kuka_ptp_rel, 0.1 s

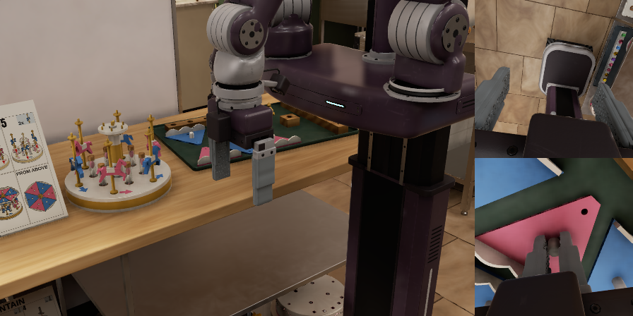R joints 107 90 11 38 0 42 -60, -95 -681 823, 0 0 -100, -74 -67 0, 15. L joints -3 17 30 95 0 38 3, 439 167 1107, 0 0 -100, 0 -100 0, 94. Torso joints 866. Base. Camera 864 768 1466, -53 -75 -40, -81 58 -2

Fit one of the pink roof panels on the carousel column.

R: PTP_REL {A1 0.03, A2 -0.26, A3 0.17, A4 0.24, A5 0.00, A6 -0.16, A7 -0.03}
R: GRIP(6.8)
